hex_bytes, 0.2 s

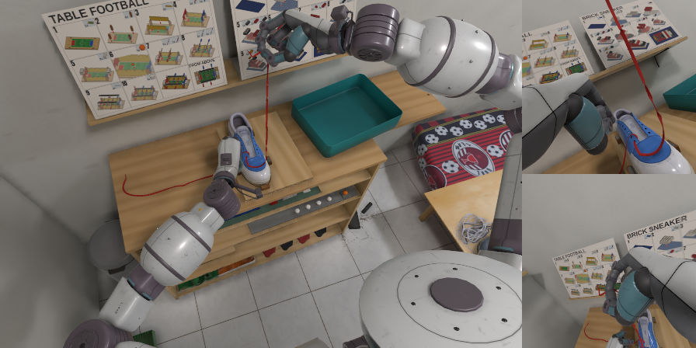R 1 485 642, -80 57 -17, -27 -8 96, 0, tips 25 50 133, 31 63 135, 9 56 79. L -79 873 660, 9 74 67, 12 66 -74, 0, tips 30 -54 100, 26 -60 154, 8 -54 93. Base. Camera 1826, 0 84 54, 100 0 0

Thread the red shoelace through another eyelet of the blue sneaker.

6208685D08037B17F8FFE800800800800800800800800800800800800800800800FFF800800800800800800800800800800800800
